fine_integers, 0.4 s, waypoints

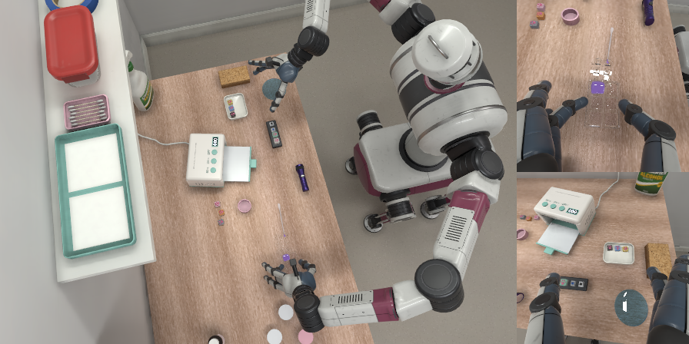R 628 -224 150, 66 10 -75, 15 -99 1, 126, tips 0 -75 145, 23 101 130, 0 74 146, -23 102 129. L 680 347 57, 0 -62 -79, -100 0 0, 45, tips 0 32 145, 23 -81 144, 0 -30 146, -23 -83 143. Camera 793 472 1360, -6 -32 -94, -97 23 -2
62798,-22430,15003,-28799,-2254,-11011,12610,0,-7546,14547,2303,10133,13039,0,7381,14649,-2303,10229,12908,67996,34660,5743,18436,-18350,6355,4457,0,3249,14460,2303,-8061,14400,0,-2979,14629,-2303,-8347,14262

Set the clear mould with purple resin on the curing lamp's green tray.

62597,-22883,15192,-28776,-2261,-10984,12520,0,-7602,14545,2303,10258,12935,0,7393,14678,-2303,10173,12975,68009,34666,5751,18432,-18353,6368,3009,0,2135,14199,2303,-7825,14516,0,-1273,14221,-2303,-7836,14510
